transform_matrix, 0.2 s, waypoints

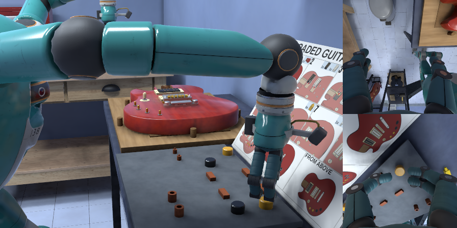R 613 -473 881, -1 -1 -100, -55 -83 2, 30, tips 0 -24 129, 12 23 131, -12 23 130. L 340 417 1026, 1 0 -100, 0 -100 0, 126, tips 0 75 145, 12 -74 147, -12 -74 147. Base. Camera 366 -1059 1209, 13 95 -29, 99 -13 0
right matrix: 0.835 -0.551 -0.009 0.613 -0.551 -0.835 -0.014 -0.473 0.000 0.016 -1.000 0.881; gripper: 0.030; thumb: 0.000 -0.024 0.129; index: 0.012 0.023 0.131; middle: -0.012 0.023 0.130
left matrix: 1.000 0.000 0.005 0.340 0.000 -1.000 0.002 0.417 0.005 -0.002 -1.000 1.026; gripper: 0.126; thumb: 0.000 0.075 0.145; index: 0.012 -0.074 0.147; middle: -0.012 -0.074 0.147
base: 0.000 0.000 0.000

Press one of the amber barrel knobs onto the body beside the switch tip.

right matrix: 0.835 -0.551 -0.008 0.613 -0.551 -0.835 -0.015 -0.472 0.002 0.017 -1.000 0.881; gripper: 0.029
left matrix: 1.000 0.000 0.005 0.341 0.000 -1.000 0.002 0.417 0.005 -0.002 -1.000 1.026
